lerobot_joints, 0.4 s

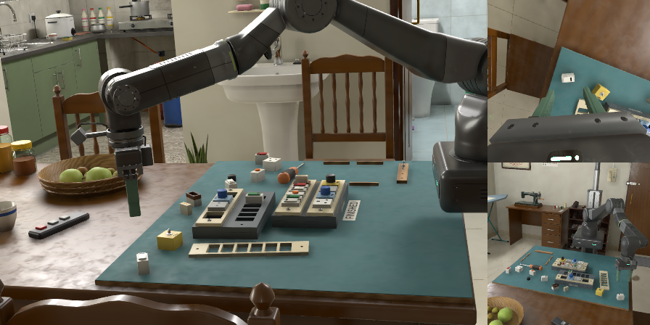R joints -27 75 28 0 77 5, 753 279 150, 0 0 -100, 37 -93 0, 56. Torso joints 526. Base. Camera 270 1503 573, 20 -94 -26, -98 -19 -7
{"j1.pos": -26.9, "j2.pos": 75.1, "j3.pos": 28.0, "j4.pos": -0.1, "j5.pos": 77.1, "j6.pos": 5.0, "grip.pos": 51, "t1.pos": 525.7, "forward.pos": 0.0, "left.pos": 0.0, "turn_left.pos": 0.0}

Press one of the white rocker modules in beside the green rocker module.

{"j1.pos": -27.0, "j2.pos": 75.7, "j3.pos": 28.5, "j4.pos": -0.1, "j5.pos": 76.0, "j6.pos": 5.0, "grip.pos": 51, "t1.pos": 525.7, "forward.pos": 0.2, "left.pos": -0.1, "turn_left.pos": 0.0}
